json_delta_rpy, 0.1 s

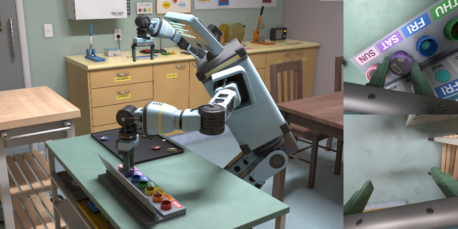R 524 -342 335, 1 0 -100, 76 65 1, 110. L 471 545 57, 0 0 -100, 17 98 0, 40. Base. Camera 223 1935 702, 6 -95 -29, -100 -6 0

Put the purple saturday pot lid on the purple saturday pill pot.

{"left": {"position": {"x": 0.0, "y": 0.0, "z": -2.1}, "grip": 0.33}}
